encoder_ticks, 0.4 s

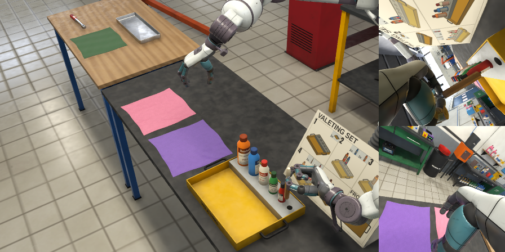R joints 104 24 -93 81 59 -77 65, 852 -33 314, -2 -7 -100, 99 -11 -1, 69, tips 21 13 153, 30 102 155, 5 103 154. L joints 81 86 -106 98 -158 -55 138, 595 433 198, 92 -40 -2, 40 92 -3, 2, tips 25 -42 133, 27 -72 135, 9 -56 78. Torso joints 555. Base. Camera 884 1460 1288, 1 -78 -63, -99 6 -9
3236,2323,992,2969,2723,1171,2793,69,21,13,153,30,102,155,5,103,154,2971,3021,840,3162,250,1423,3616,2,25,-42,133,27,-72,135,9,-56,78,555,0,0,2048

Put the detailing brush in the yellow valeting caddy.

3234,2323,991,2968,2723,1172,2792,69,21,14,153,30,103,155,5,103,155,3017,2999,769,3141,227,1395,3605,0,26,-47,131,28,-67,133,9,-56,78,555,0,0,2048
